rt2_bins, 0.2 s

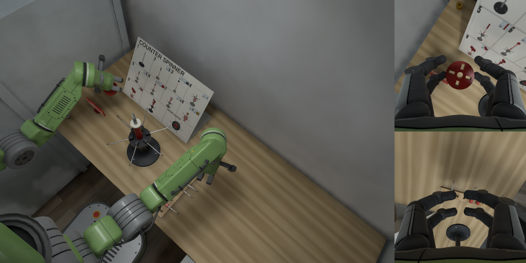R 529 -339 987, 1 -8 -100, -98 -17 1, 11, tips 18 -14 131, 18 14 131, -18 14 130, -18 -14 130. L 606 201 1019, 45 20 -87, 40 -92 0, 51, tips 18 34 147, 18 -34 146, -18 -36 147, -18 35 147. Base. Camera 224 -389 1938, 40 17 -90, 54 -84 8

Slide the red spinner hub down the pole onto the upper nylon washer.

0 128 128 128 128 128 128 233 128 128 128 128 128 128 128 128 128 128 128 128 117 102 154 128 126 121 150 128 128 128 128 128 128 128 129 128 128 127 128 128 128 128
